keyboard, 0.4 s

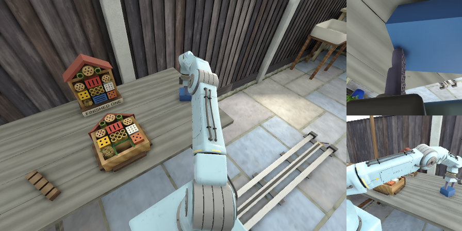R 77 656 789, 0 97 -23, 0 23 97, 69. Base. Camera 716, 0 74 67, 100 0 0

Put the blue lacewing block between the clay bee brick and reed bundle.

> f1 s8 i5 x1
